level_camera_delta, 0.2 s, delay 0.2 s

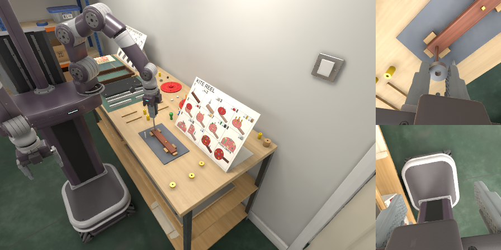R -559 651 513, 0 100 0, -81 0 -59, 94. L -169 610 832, 0 100 0, -29 0 -96, 24. Base. Camera 755, 0 64 77, 100 0 0

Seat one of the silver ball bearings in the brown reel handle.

R500500500500500500500 L494517504500500500476 B500500500
